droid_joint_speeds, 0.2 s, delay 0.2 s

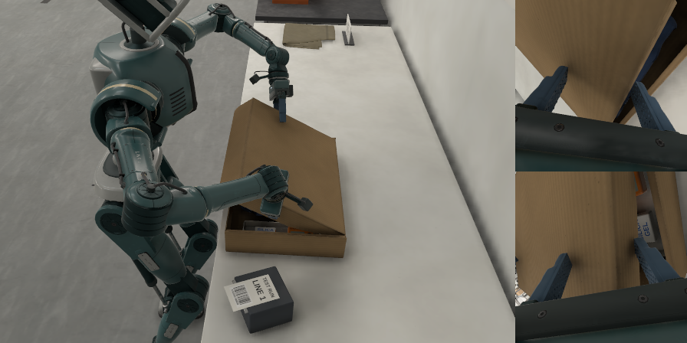R joints 93 72 -108 115 -64 49 -140, 404 -200 965, 7 62 -78, -18 -76 -63, 80. L joints 79 73 -91 118 109 -51 -133, 399 190 969, 9 -62 -78, -18 76 -63, 80. Torso joints 427. Base. Camera 409 -1174 1811, -5 79 -61, 100 7 1

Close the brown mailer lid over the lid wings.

[-0.08, 0.08, -0.03, 0.09, -0.13, -0.18, -0.04, 0.28, -0.07, 0.06, -0.04, 0.10, -0.19, 0.16, 0.01, 0.27, 0.000, 0.000, 0.000, 0.00]
